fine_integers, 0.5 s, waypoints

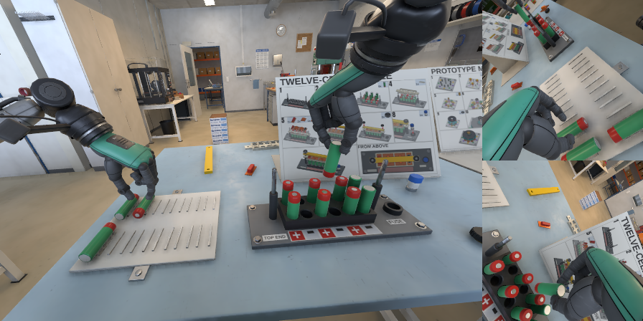R 579 -105 154, 11 -25 -96, 85 52 -4, 10, tips 15 27 124, 16 57 125, 7 45 63, -11 43 56, -22 42 51. L 542 291 50, 0 9 -100, -18 98 9, 12, tips 15 -27 124, 15 -66 125, 6 -43 74, -10 -40 66, -21 -39 60. Base. Head 9 4. Camera 267 14 270, 89 15 -43, 14 -99 -6
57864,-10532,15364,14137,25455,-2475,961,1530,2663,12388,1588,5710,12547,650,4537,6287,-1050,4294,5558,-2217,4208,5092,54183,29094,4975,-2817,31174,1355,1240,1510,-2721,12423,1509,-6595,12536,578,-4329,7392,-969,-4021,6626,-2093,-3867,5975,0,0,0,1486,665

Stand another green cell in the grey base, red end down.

58176,-10273,12492,14126,25852,-3713,0,1675,4295,11929,1893,3984,11840,647,4533,6268,-1070,4313,5519,-2174,4212,5107,54195,29102,4947,-2817,31176,1350,1258,1524,-2706,12426,1550,-6577,12552,564,-4320,7392,-974,-4027,6659,-2155,-3857,5970,1,0,0,1476,686
